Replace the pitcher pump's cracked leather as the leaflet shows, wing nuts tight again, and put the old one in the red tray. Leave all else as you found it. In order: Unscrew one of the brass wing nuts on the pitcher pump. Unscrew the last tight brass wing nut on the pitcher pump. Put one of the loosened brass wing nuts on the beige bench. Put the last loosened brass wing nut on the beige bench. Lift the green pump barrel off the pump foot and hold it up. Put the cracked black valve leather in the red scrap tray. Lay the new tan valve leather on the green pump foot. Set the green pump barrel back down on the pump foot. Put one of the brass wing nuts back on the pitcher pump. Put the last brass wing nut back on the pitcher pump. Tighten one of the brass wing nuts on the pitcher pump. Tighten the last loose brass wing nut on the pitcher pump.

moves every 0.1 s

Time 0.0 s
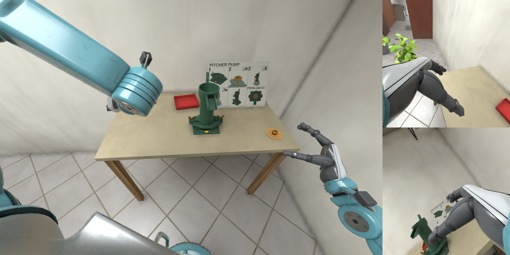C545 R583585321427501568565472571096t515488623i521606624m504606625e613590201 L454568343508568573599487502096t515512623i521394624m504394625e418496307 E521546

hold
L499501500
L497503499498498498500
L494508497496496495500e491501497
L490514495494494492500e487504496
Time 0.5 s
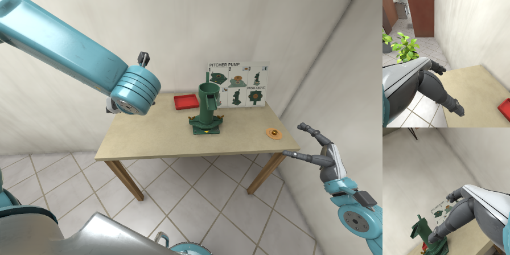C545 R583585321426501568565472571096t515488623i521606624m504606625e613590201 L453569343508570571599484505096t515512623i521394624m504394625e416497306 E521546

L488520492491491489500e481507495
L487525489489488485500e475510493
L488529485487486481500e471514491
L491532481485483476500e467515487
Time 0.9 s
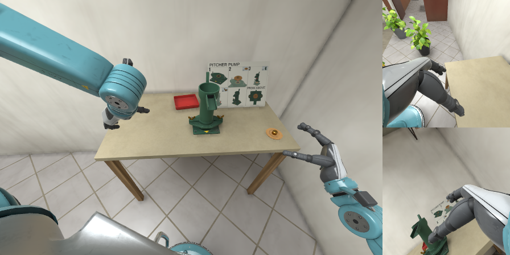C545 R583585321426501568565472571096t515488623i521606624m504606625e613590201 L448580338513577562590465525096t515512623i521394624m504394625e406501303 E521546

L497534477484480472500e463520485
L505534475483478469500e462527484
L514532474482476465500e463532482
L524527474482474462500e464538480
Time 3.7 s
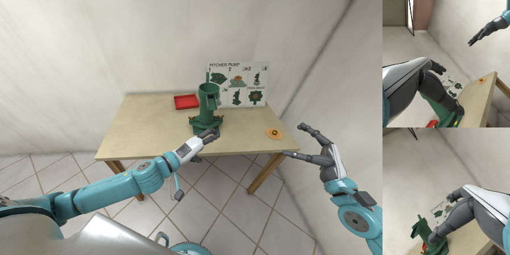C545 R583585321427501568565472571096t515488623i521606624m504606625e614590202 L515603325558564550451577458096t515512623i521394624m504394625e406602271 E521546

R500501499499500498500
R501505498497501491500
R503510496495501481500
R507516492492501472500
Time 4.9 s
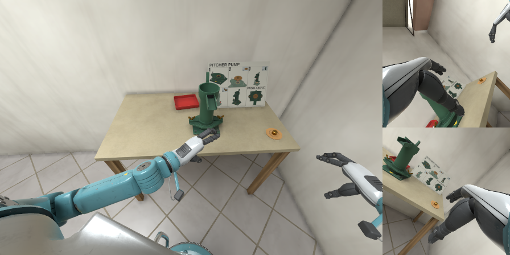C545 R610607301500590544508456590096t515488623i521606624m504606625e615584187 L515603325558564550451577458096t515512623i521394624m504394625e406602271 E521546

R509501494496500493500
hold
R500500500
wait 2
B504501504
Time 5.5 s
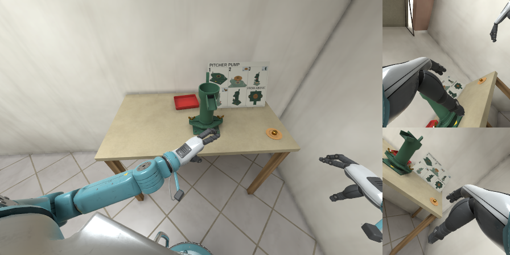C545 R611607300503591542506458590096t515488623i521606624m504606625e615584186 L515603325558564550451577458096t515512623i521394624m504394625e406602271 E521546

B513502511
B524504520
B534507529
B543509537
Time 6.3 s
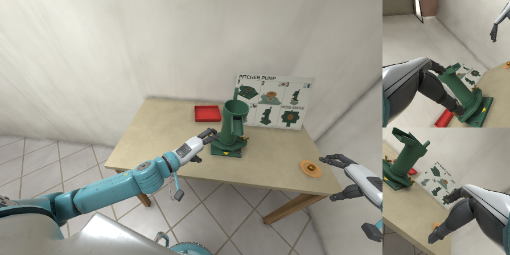C545 R611608300503591542506458590096t515488623i521606624m504606625e615584187 L515603325558564550451577458096t515512623i521394624m504394625e406602271 E521546

B563514555
B562513554
B559512552
B555512548
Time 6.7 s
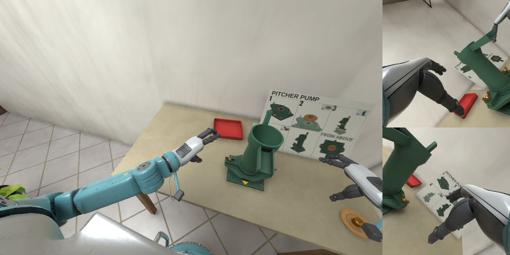C545 R611608300503591542507458590096t515488623i521606624m504606625e615584186 L515603325558564550451577458096t515512623i521394624m504394625e406602271 E521546

B548510542
B540508535
B531506527
B521504518
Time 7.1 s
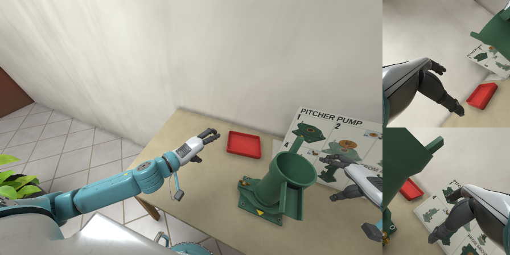C545 R611608300503591542506458591096t515488623i521606624m504606625e615584186 L515603325558564550451577458096t515512623i521394624m504394625e406602271 E521546

B511502509
hold
hold
hold
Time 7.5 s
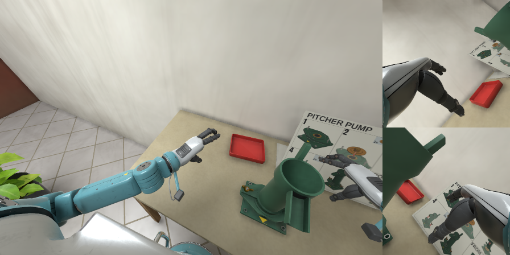C545 R611607300503591542506458590096t515488623i521606624m504606625e615584187 L515603325558564550451577458096t515512623i521394624m504394625e406602271 E521546

hold
hold
E490501
E466503
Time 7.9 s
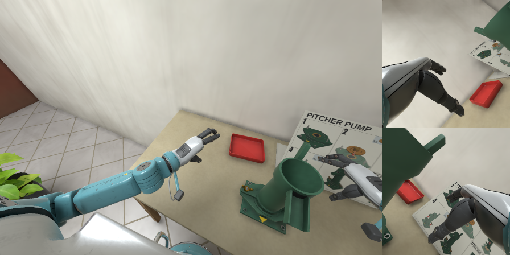C545 R610607301502591542506458590096t515488623i521606624m504606625e615584187 L514603325558564550452577458096t515512623i521394624m504394625e406602270 E520546

E433506
E401509
E380511
E374512
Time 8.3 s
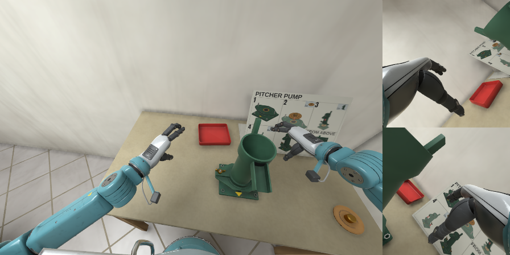C547 R585607330490591541479458588096t515488623i521606624m504606625e623583223 L486602325540564565466577445096t515512623i521394624m504394625e398601241 E503547

E384511
E409509
E444505
hold
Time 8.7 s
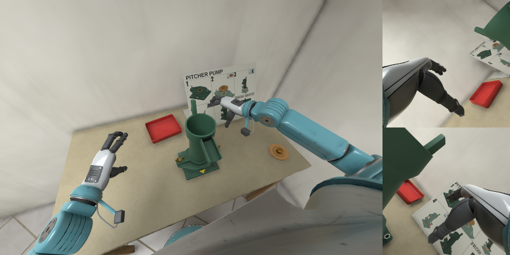C550 R527606359471591531439458567096t515488623i521606624m504606625e612582283 L442601307504564577497577436096t515512623i521394624m504394625e406600190 E474550

hold
hold
hold
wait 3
Lt517491502i501493497m500497500
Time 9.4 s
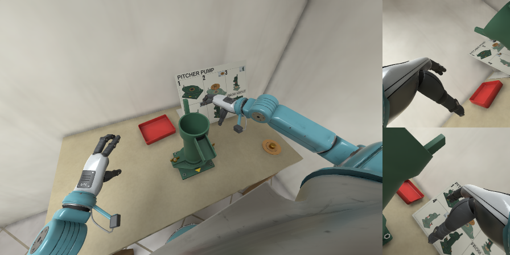C550 R522606360470591530437458565096t515488623i521606624m504606625e610582287 L440601305501564577499577436096t515512623i521394624m504394625e408600187 E472550

Lt548461497i502480490m500484497
Lt560431479i504471482m500471491
Lt540410459i505468475m500462481
Lt502417454i504479481m500469480
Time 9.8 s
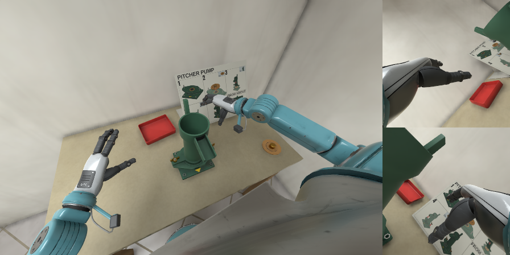C550 R522606360470591530437458565096t515488623i521606624m504606625e610582287 L440601305501564577499577436070t577452608i525368609m504366617e408600187 E472550

Lt482446468m500483488
Lt479474485i500497496m500495495
Lt489495499i497507507m500508506
Lt494512509i491537523m499541520
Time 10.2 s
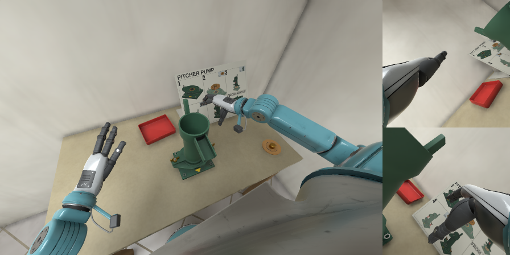C550 R522606360470591530437458565096t515488623i521606624m504606625e610582287 L440601305501564577499577436027t559398575i526362604m504351606e408600187 E472550

Lt489528513i491570525m500588505
Lt478541509i495579515m502595469
Lt468543498i498554503m503565451
Lt475532495m502524461
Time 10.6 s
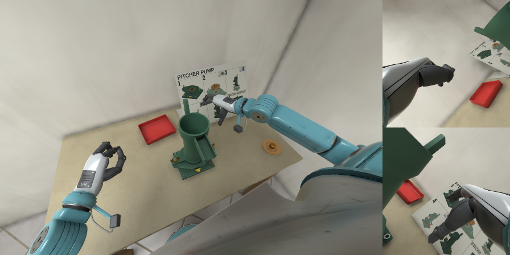C550 R522606360470591530437458565096t515488623i521606624m504606625e610582287 L440601305501564577499577436000t538435587i517440628m505452590e408600187 E472550

Lt484519494m501504485
Lt493508496i500503499m500501496
hold
Rt517509502i501507497m500503500 Lt498502498i501506498m500500499
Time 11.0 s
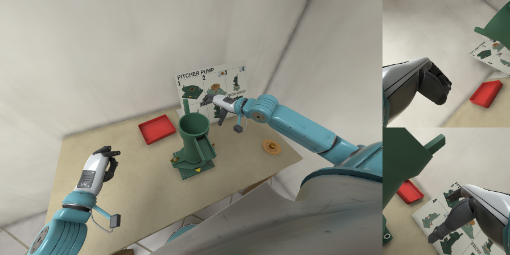C550 R522606360470591530437458565096t515488623i521606624m504606625e610582287 L440601305501564577499577436000t522454581i516448626m506456575e408600187 E472550

Rt548539497i502520490m500516497
Rt560569479i504529482m500529491
Rt540590459i505532475m500538481 Li500501500
Rt502583454m500531480
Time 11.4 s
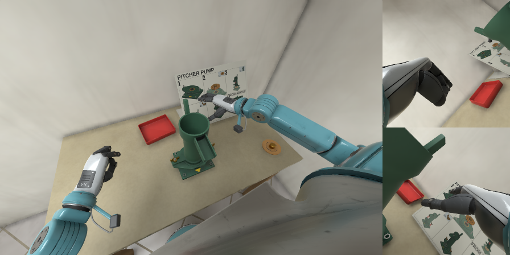C550 R522606360470591530437458565070t577548608i525632609m504634617e610582287 L440601305501564577499577436000t521456580i517452624m506456574e408600187 E472550

Rt482554467i502511489m500517488
Rt479526484i500503496m500505495
Rt490505499i497492508m500492506
Rt495488509i491460525m500459520
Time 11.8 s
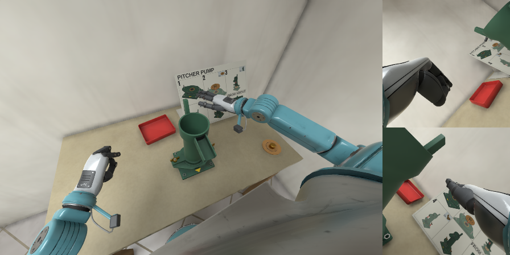C550 R522606360470591530437458565028t559602575i526640601m504649606e610582287 L440601305501564577499577436000t521456580i517452625m506456574e408600187 E472550

Rt489472514i491428528m500412505
Rt477459509i495420516m502405469
Rt469456497i498445503m503435451
Rt475467495i500474497m502476461
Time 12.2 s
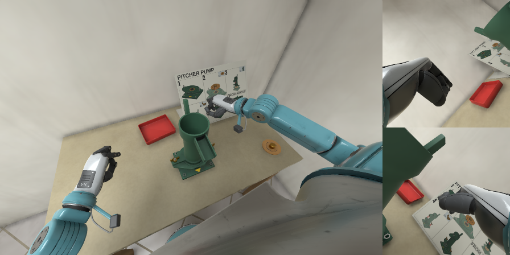C550 R522606360470591530437458565000t538565587i517559628m505548590e610582287 L440601305501564577499577436000t521456580i517452625m506456574e408600187 E472550

Rt486482495i500491498m501496485
Rt492492498i500496499m500499496
R500501498t497498498i501494498 L502501500
R501506490499499500500t497498498i500497499m500500499 L511505501496500500500
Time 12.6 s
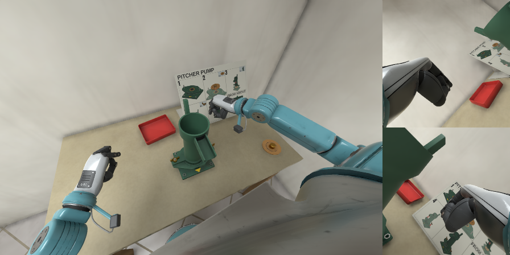C550 R522606360470591530437458565000t523546582i517551625m506544575e610582287 L440601305501564577499577436000t521456580i517452625m506456574e408600187 E472550

R503512480498498501500i500498499 L523511503492500500500
R504519469497497501500 L535516505489500500500
R505524461496496501500 L543521505486501501500
R505525457496495501500 L548523506484501501500
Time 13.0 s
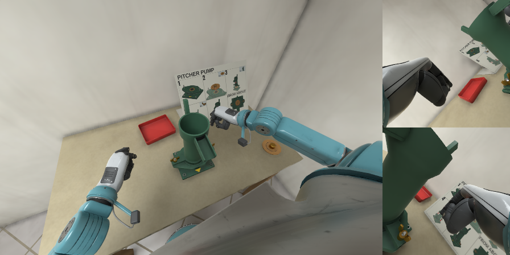C550 R524614347468591525434460564000t521544580i517548624m506544574e614582277 L453608306501575566499566425000t521456580i517452625m506456574e414605196 E472550

R505524458496495501500 L549523506483500500500
R504522464496496501500 L548523506484500500500e535513534
R503518471496497501500 L546523506485501501500
R502513479 L540520505486501501500
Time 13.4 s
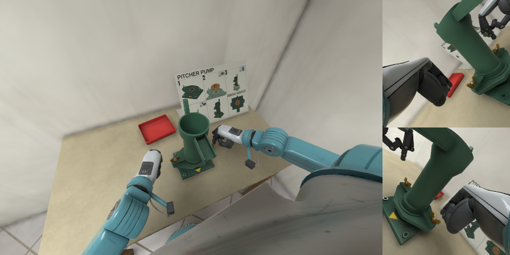C550 R526623331465592518431462562000t521544580i517548624m506544574e618580266 L474619308501588547498547412000t521456580i517452625m506456574e428611210 E472550

R502508486498499500500 L533516504488501500500
R501504493499499500500 L524511503492500500500
L515507502495500500500
L507503501
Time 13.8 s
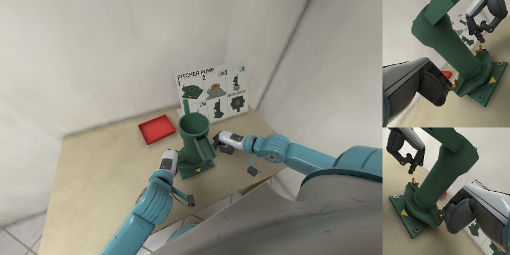C550 R526625327465592516431463562000t521544580i517548624m506544574e618579264 L485625309500594535498535406000t521456580i517452625m506456574e439612217 E472550

L502501500
L500500500
hold
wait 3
R496501509 L497502509
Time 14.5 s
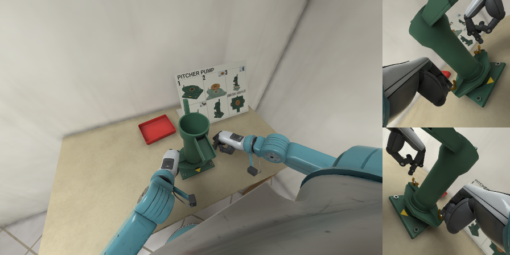C550 R526625328465592516431463562000t521544580i517548624m506544574e618579264 L485625310501594534498534406000t521456580i517452625m506456574e439612217 E472550

R493503518 L493504518
R490505525 L491505525
R489505527 L490505527
R491507522 L492507522500499499500
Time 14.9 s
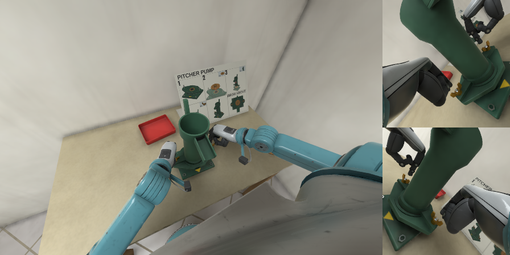C550 R522627338465592516431463562000t521544580i517548624m506544574e615582273 L481627320501594534498534406000t521456580i517452625m506456574e438610223 E472550

R494510515 L494510515e497496509
R497513507 L498513506500500500500
R499514501 L499514500
R497509495 L496510494
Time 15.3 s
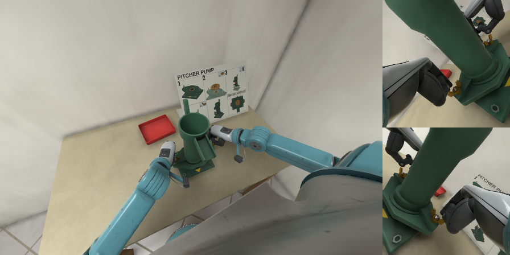C550 R520633340465592516431463562000t521544580i517548624m506544574e612585277 L480633322501594534498534406000t521456580i517452625m506456574e437610225 E472550

R493503490 L493503491
R493500488 L493500489
R497499488 L497500488
R500499489 L500500488
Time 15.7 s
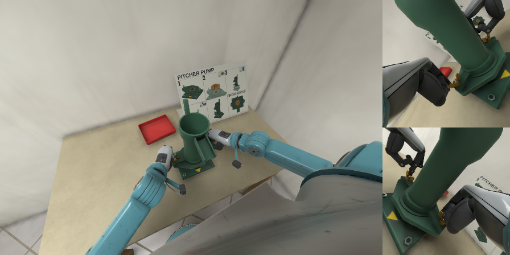C550 R518633335465592516431463562000t521544580i517548624m506544574e610588272 L478633318501594534498534406000t521456580i517451625m506456574e435611220 E472550

R501500490 L501499490
R503500490i499503501 L503500490
R505500489500499501500i500502501 L506500489i501504499
R508501490 L509500490i501505498
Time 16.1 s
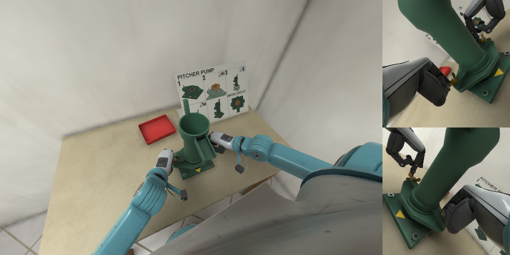C550 R520633332464592516431462561000t521544580i516556627m506544574e612587269 L479633314501594534499534406000t521456580i517449626m506456574e435611217 E472550

R511501493500500500500i501496499 L512500493i501506498
R515500498 L516500498
R517501503i501493498 L518500503i500502500
R516501511i500493498 L517500509i500503499
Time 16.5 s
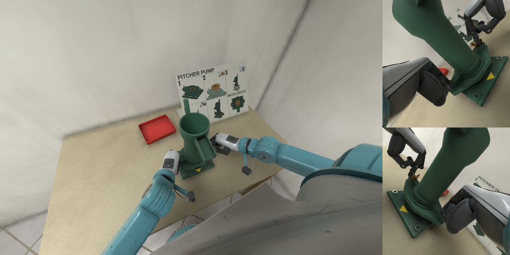C550 R525632331464592516431462561000t521544580i517553626m506544574e616582268 L485633314501594534499534406000t521456580i518454624m506456574e440612218 E472550

R515501519i500493498 L514500515
R506500522i500494498 L506499520
R496500521i501495498 L496499521e498495517
R486499516i500498499 L487500516e491496512
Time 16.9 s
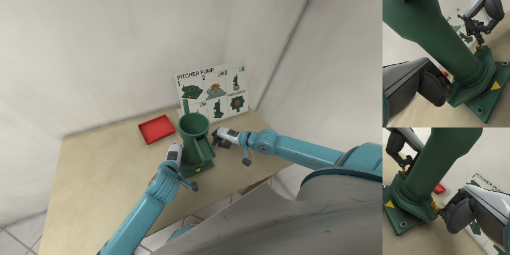C550 R526633339465592516431463561000t521544580i518541622m506544574e617578276 L486633321501594534498534406000t521456580i518457623m506456574e442611224 E472550

R481499510 L482500510e487497505
R479500500i499505502 L480500502i500498501e484499498
R481500491i499507503 L479500494
R486499483i498507503 L483500486i500497501
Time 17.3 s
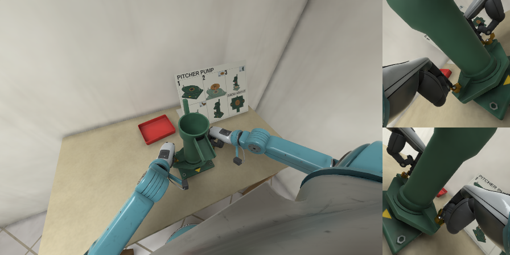C550 R518633338465592516431462561000t521544580i518545624m506544574e611586275 L478632321501594534498534406000t521456580i518453624m506456574e437610223 E472550

R494499479i499505502 L490501481i499497501
R504500479 L500501479
R511500482 L508500481
R517500490 L515500487
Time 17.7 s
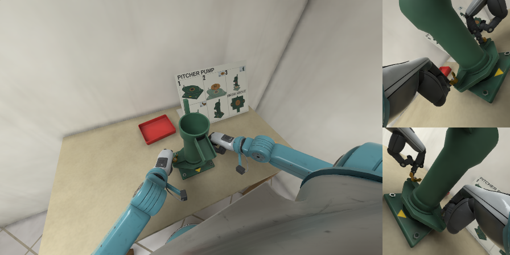C550 R521632331464592516431462562000t521544580i517551626m506544574e613586268 L479632313501594534499534406000t521456580i517448626m506456574e435611217 E472550

R520500498i500497499 L520500493i500503499
R520501507i501496498 L521500502i500504499
R516501515i501495498 L519500510i501504499
R507500521 L513499517i500502499
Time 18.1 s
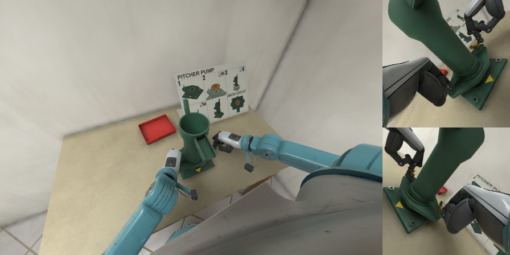C550 R528633334465592516431463562000t521544580i518545623m506544574e618578271 L487633315501594534498534406000t521456580i518455624m506456574e441612219 E472550

R499499523i499502501 L505499520
R490499518i499503501 L495500519
R483500512i499503501 L487500516i499495502
R479500503 L481500509e485497506
